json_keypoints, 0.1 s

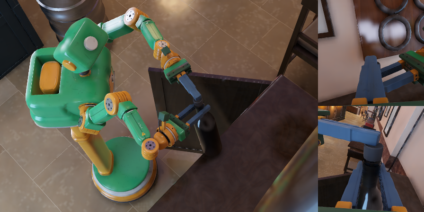R 469 -203 1459, 72 67 -17, 69 -68 24, 27. L 452 -193 1516, 49 -86 18, -86 -50 -6, 0. Camera 423 -767 2712, -7 41 -91, 100 -1 -8
{"right": {"points": [383.1, -283.7, 1479.5, 453.3, -186.9, 1453.9, 485.6, -218.7, 1465.0]}, "left": {"points": [393.7, -90.3, 1494.6, 443.4, -198.0, 1515.3, 460.6, -188.0, 1516.5]}}

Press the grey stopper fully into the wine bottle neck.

{"right": {"points": [385.3, -283.7, 1480.8, 464.2, -195.5, 1458.2, 478.1, -209.1, 1462.8]}, "left": {"points": [396.3, -93.5, 1486.7, 446.5, -201.8, 1503.0, 464.0, -191.6, 1504.2]}}
